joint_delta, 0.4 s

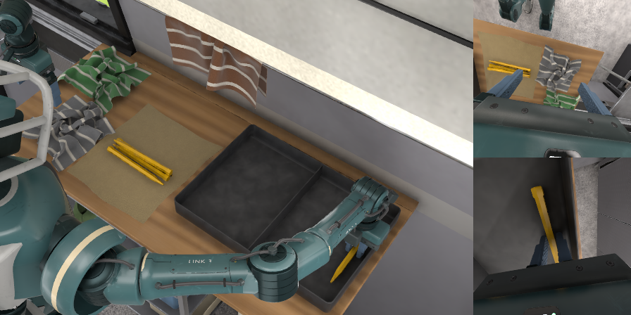R joints 100 57 -118 57 105 -77 -3, 522 -519 18, 0 -1 -100, -1 -100 1, 18. L joints 148 57 -117 124 127 -94 60, 316 230 244, 0 0 -100, 0 100 0, 110. Torso joints 321. Base. Camera -255 -763 1290, 51 38 -78, 60 -80 0

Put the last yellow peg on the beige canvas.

R499499501496501500498492 B500500500
